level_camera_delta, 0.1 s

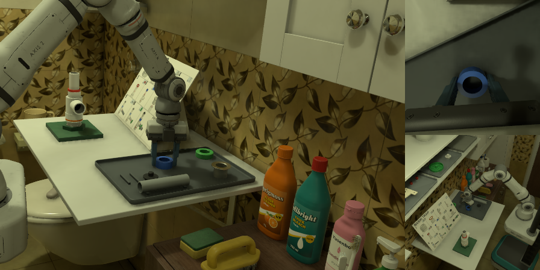R -66 505 1246, -1 100 0, 97 1 23, 51. Base. Camera 525, 3 31 95, 100 -9 0

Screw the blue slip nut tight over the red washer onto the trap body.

R499493501500500500489 B500500500
